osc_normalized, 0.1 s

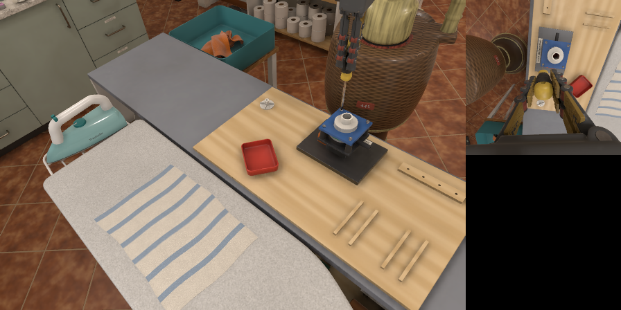R 476 -48 287, 0 1 -100, 98 -19 0, 31. Camera 1192 33 747, -56 -35 -75, -41 90 -12

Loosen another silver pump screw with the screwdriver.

[0.000, 0.000, 0.000, 0.002, -0.002, 0.346, 0.67]
